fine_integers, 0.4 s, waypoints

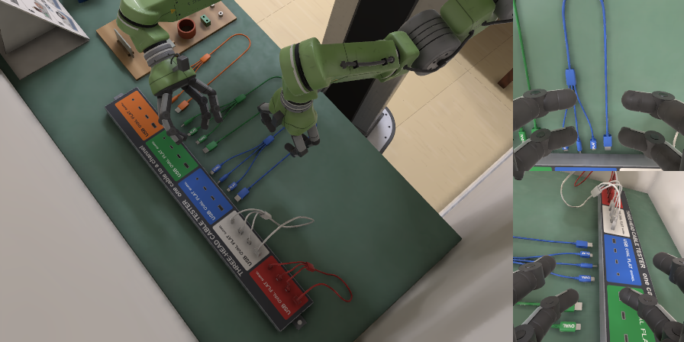R 530 -132 105, 32 83 -45, 94 -22 26, 87, tips 18 -46 147, 18 57 147, -18 28 147, -18 -28 147. L 426 26 108, 0 0 -100, 23 97 0, 35, tips 18 26 131, 18 -25 131, -18 -26 130, -18 26 131. Base. Camera 830 187 980, -32 -17 -93, -61 79 6
53014,-13235,10485,-17156,-15952,-12975,8739,1806,-4591,14651,1842,5748,14670,-1842,2789,14695,-1842,-2779,14653,42570,2589,10801,3680,31199,27,3512,1827,2575,13068,1842,-2537,13075,-1842,-2590,13039,-1842,2570,13084,0,0,0

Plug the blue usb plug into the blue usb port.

53044,-12830,10538,-17200,-15999,-12935,8733,1806,-4599,14648,1842,5737,14705,-1842,2776,14706,-1842,-2771,14659,42590,2971,10774,3688,31200,-73,3536,1826,2569,13069,1842,-2564,13085,-1842,-2629,13081,-1842,2579,13075,48,281,4
